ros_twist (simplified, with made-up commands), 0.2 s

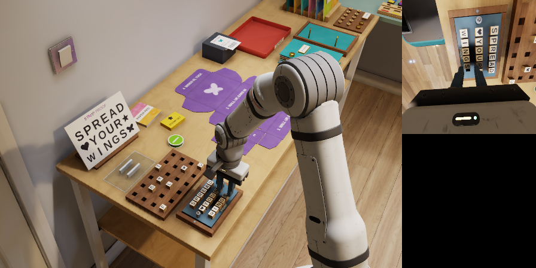R 434 -226 65, 1 0 -100, 100 0 1, 24. Base. Camera 99 466 993, 38 -63 -68, -84 -54 2

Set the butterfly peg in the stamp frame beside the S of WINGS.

twist: {linear: {x: 0.146, y: -0.027, z: 0.023}, angular: {x: 0.00, y: 0.00, z: 0.00}}
gripper: {position: 0.027}
cmd_vel: {linear: {x: 0.000, y: 0.000}, angular: {z: 0.00}}
